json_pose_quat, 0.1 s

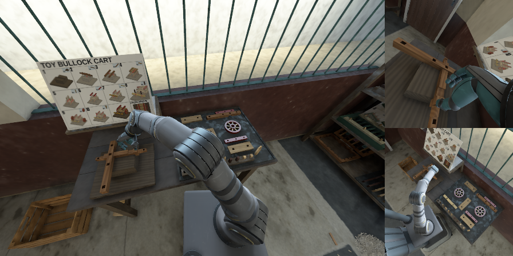R 356 450 911, -8 -1 -100, 15 99 -2, 41, tips 12 13 105, 18 66 106, 3 66 106. Base. Camera 17 157 1447, 65 -2 -76, -3 -100 0
{"arm": {"position": [0.356, 0.450, 0.911], "rotation": [0.040, -0.078, -0.996, 0.006], "gripper": 0.041, "thumb": [0.012, 0.013, 0.105], "index": [0.018, 0.066, 0.106], "middle": [0.003, 0.066, 0.106]}, "base": [0.000, 0.000, 0.000]}

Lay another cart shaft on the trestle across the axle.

{"arm": {"position": [0.388, 0.392, 0.903], "rotation": [0.036, -0.169, -0.985, 0.003], "thumb": [0.012, 0.012, 0.105], "index": [0.018, 0.065, 0.106], "middle": [0.003, 0.066, 0.105]}}
